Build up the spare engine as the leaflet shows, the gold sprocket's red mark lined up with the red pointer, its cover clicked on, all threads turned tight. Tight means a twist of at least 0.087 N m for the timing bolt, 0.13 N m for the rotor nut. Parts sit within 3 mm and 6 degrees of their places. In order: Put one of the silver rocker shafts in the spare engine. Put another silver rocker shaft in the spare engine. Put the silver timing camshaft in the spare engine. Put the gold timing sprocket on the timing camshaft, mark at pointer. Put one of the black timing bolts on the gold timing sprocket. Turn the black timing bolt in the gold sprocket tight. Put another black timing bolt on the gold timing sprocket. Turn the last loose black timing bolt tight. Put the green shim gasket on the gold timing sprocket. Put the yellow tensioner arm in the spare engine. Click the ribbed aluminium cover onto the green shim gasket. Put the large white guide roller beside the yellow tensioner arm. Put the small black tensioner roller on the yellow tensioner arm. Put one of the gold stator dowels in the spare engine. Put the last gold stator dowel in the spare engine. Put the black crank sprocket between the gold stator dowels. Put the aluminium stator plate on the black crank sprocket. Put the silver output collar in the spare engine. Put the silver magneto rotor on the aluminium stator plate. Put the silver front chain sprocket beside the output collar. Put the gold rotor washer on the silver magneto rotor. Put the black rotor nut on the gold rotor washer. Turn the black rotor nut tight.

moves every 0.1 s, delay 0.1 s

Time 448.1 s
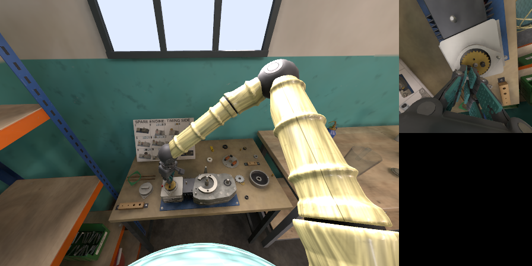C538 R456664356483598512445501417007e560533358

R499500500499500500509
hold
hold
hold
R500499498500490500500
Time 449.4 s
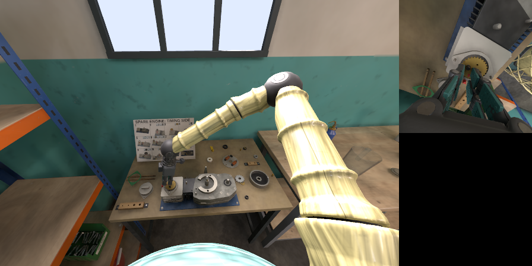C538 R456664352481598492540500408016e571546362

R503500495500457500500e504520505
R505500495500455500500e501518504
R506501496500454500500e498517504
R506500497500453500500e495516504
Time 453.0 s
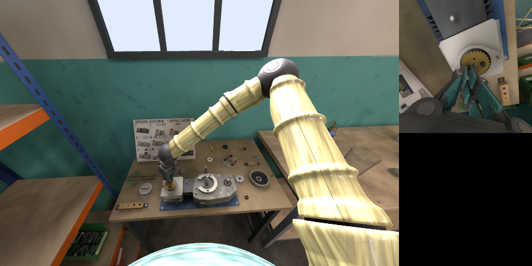C538 R456664356483598511444500417007e560533358

hold
R499500499500500500510
R499500499500500500509
hold
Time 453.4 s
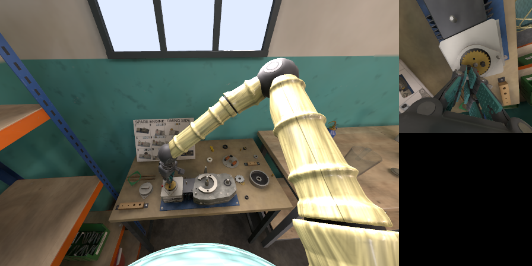C538 R456664356483598512444500417012e559533358

R500499500
R500499500500494500500
R499499497500478500500e510506502
R499499495500466500500
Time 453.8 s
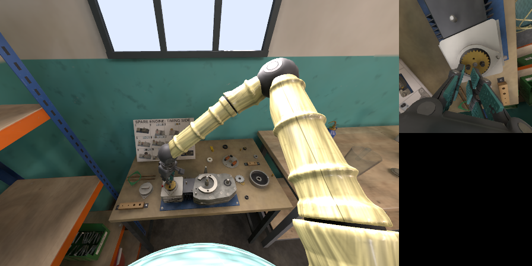C538 R456664356482598511451501413016e561533358

R500499495500461500500e516514504
R500500494500460500500e516518505
R500501494500460500500e514519505
R500500495500460500500e512520505
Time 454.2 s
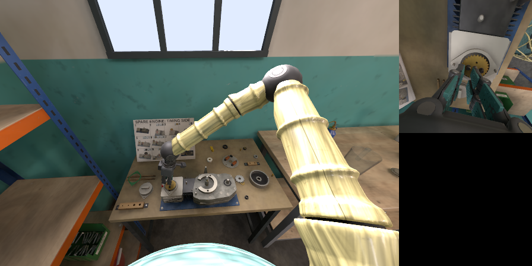C538 R456664353479598499507501400016e567540360

R502500495500460500500e513524506
R503500494500459500500e509522505
R504500495500458500500e506521505
R504500495500456500500e502521505
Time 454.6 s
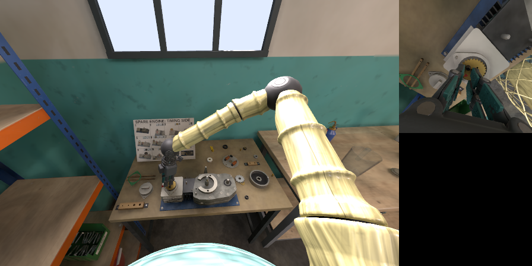C538 R457664351484598487563500423016e571549362

R504500496500455500500e498517504
R506501497500453499500e495516504
R506500498500451499500e493514504
R507500500500450500500e490509503
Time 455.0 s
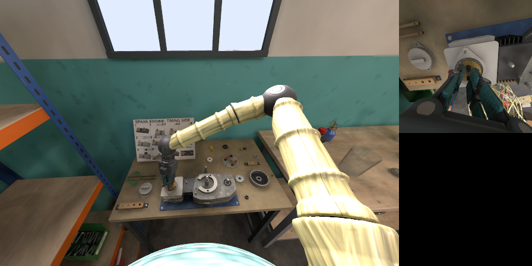C538 R460664349496598480598500481016e570556364

R507501500500448500500e487505502
R507501502500446500500e487504502
R506500504501445500500e488504502
R506500505501449500484e489501501
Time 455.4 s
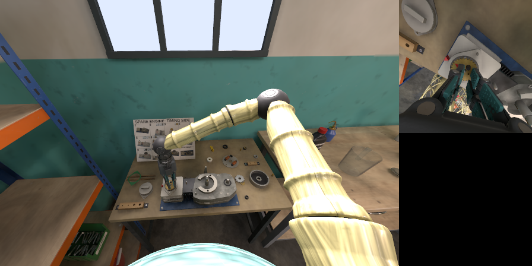C538 R463664350511598483583500556016e566559365

R503501502500469499500
R500500500500490499500
R499500500
R499500500500506500500
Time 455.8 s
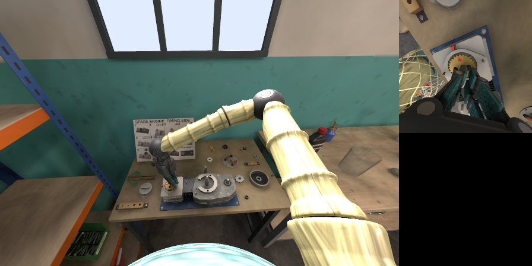C538 R464664351518598489556500583007e563558365

R497500497500526500500e506501500
R494500496500546500500
R492500496500554500500e512499499
R492500497500555500500e513497498
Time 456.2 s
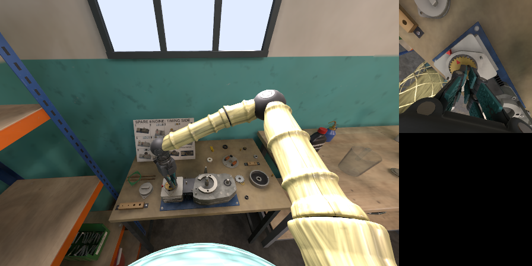C538 R462664350511598482587500549007e566558365

R492500499500553501500e513494497
R492500501500551500500e511491497
R492500502500549500500e506489497
R493500503500547500500e505487497
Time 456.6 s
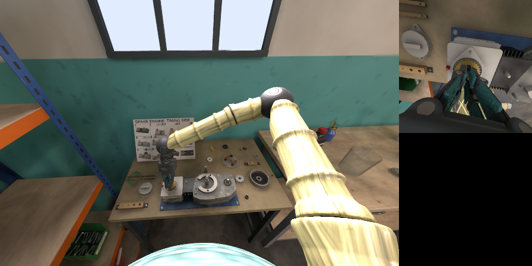C538 R459664350495598480596500472007e570554364

R494500504500546500500e501483496
R495499505500544500500e500482496
R496499505500542500500e496480495
R496499505500541500500e492478495
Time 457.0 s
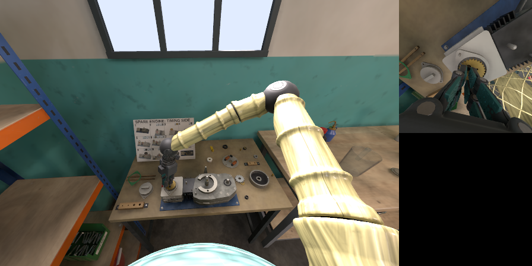C538 R456664351483598488557500418007e570547362

R497499506500540500500e488476494
R498499506500540500500e487477494
R500499506500540500500e487479494
R501499505500540500500e486482495
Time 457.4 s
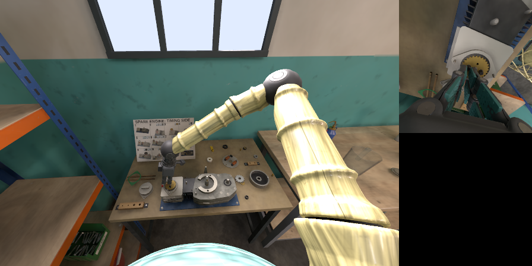C538 R456664354479598500500500400007e565537360

R501499505500540500500e484484495
R502499505500538500500e485487496
R501499503500525500500
hold
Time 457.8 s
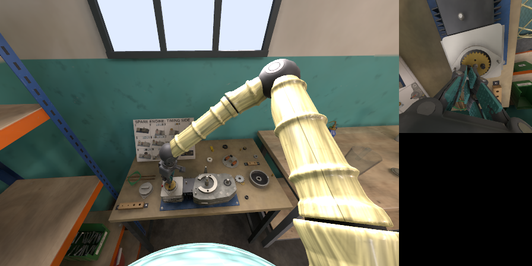C538 R456664356482598511447500415007e560532358

hold
hold
hold
hold
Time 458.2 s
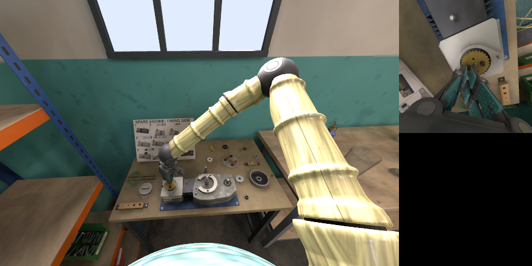C538 R456664356482598512444500417007e560532358

R500499499
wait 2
R500499499499500500510
R500499499499500500509
hold
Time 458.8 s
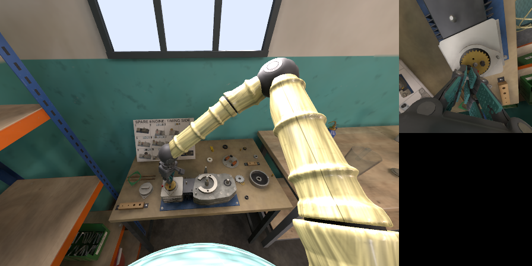C538 R456664356482598511445500417016e560532358

hold
R499500500500499499500
R498500498500485499500
R498499496500469500500e511507502
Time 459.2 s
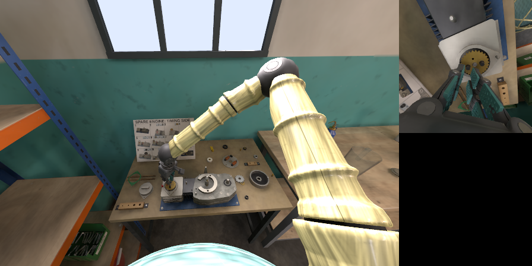C538 R456664355482598510452500412016e560532358

R499498495500462501500e516512503
R500499495500461500500e517516505
R500500494500460500500e515520506
R500500494500460500500e514521506
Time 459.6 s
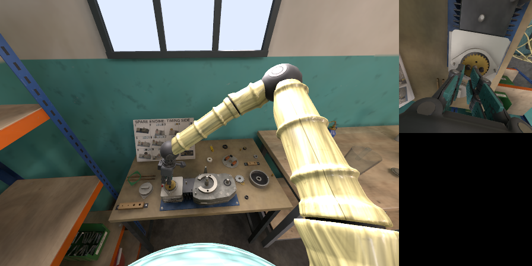C538 R456664353479598498509500400016e566539360

R501500494500460500500e513523506
R502500494500459500500e509521505
R503501495500459500500e506521505
R503501495500457500500e504521505
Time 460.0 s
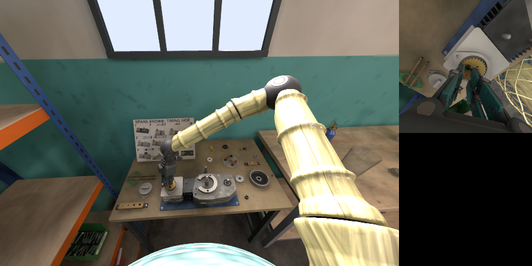C538 R457663351484598487564500423016e570548362

R505500496500455500500e501518504
R506500497500454500500e498516504
R506500497500452500500e495514504
R507501498500450500500e492513504
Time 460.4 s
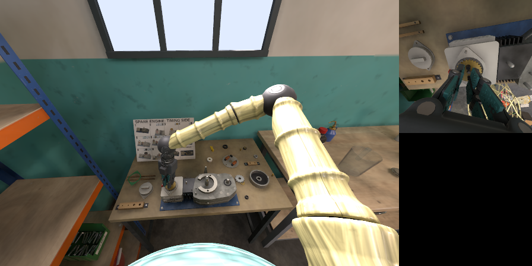C538 R459664349496598479598500482016e570555364

R507500500501448500500e491510503
R507500501501447500500e487505502
R507501503500445499500e486503502
R506500505500445499484e486500501
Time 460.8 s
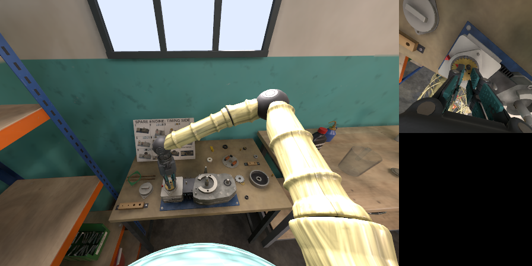C538 R462664350512598483581500558016e565558365

R503501504500461500500e489498500
R501500501500483500500e496499500
R500500500
R500500499500501500500
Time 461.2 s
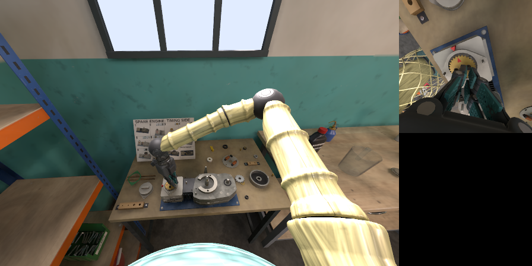C538 R463664351517598488555500583007e563558365

R498500498500518500500
R495500495500540500500e508502500
R493500495500552500500e511501499
R493500496500554500500e512497498
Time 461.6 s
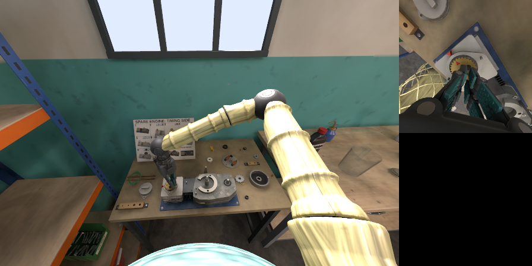C538 R462664350510598482588500547007e566558365

R492500498500553500500e513495498
R492500500500552500500e511493498
R493500501500550500500e510489497
R493500502500548500500e507488497
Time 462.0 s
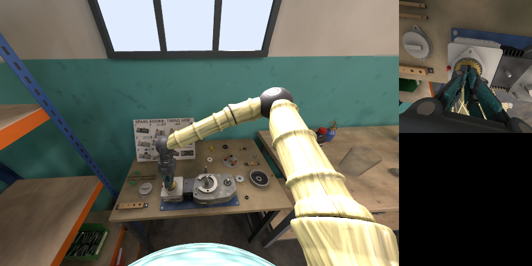C538 R458664349494598480596500471007e570555364

R494500503500546500500e504484496
R495500504500545500500e500482496
R496500504500543500500e497479495
R496500505500542500500e494478495
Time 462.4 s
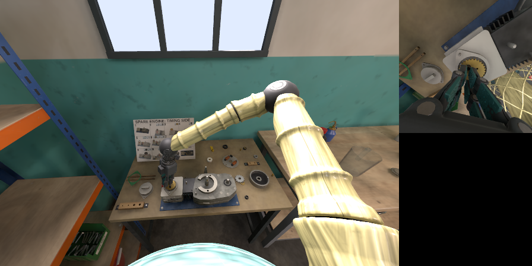C538 R456664351483598488556500417007e570547362

R497499505500541500500e490477494
R498499505500540500500e489477494
R499499505500540500500e487478494
R500499505500539500500e485479494
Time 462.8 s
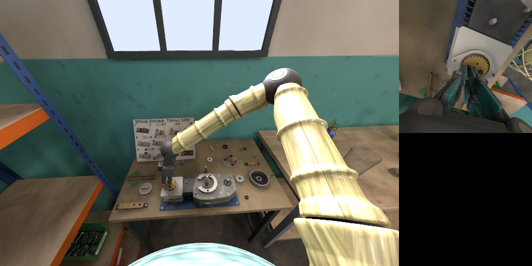C538 R456664354479598500499500400007e565537360

R501499505500539500500e485482495
R501499505500540500500e484484495
R501499503500531500500e488490497
R501499501500515500500
